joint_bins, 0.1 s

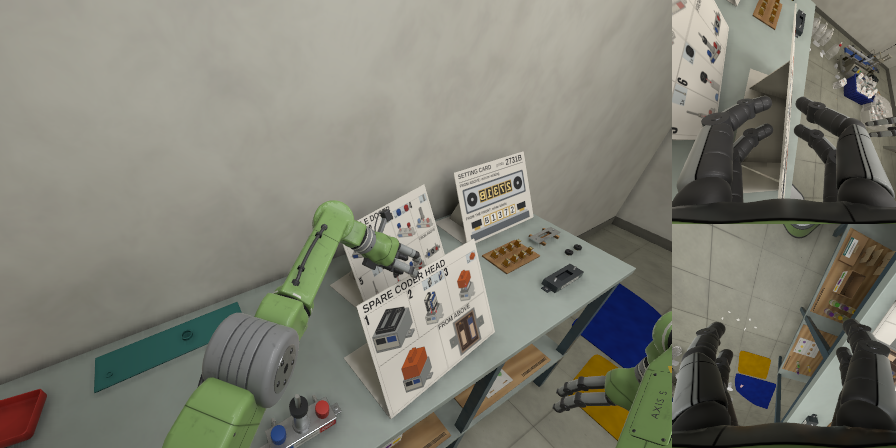R joints 40 -17 89 40 122 145 27, 402 -467 1056, 0 0 -100, 57 82 0, 126, tips 18 -74 147, 18 74 147, -18 74 147, -18 -74 147. L joints -15 37 52 10 66 -84 89, 700 -132 1146, 24 -72 -65, -65 -62 44, 26, tips 19 20 146, 18 -22 146, -18 -21 146, -18 21 146. Torso joints 825. Base. Head 4 36. Camera 121 5 1687, 81 6 -59, 7 -100 0

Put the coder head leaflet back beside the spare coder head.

128 128 128 128 128 128 128 255 128 128 128 128 128 128 128 128 128 128 128 128 125 132 120 128 126 134 125 39 128 127 127 128 129 127 128 129 127 128 127 127 128 128 128 128 128 128
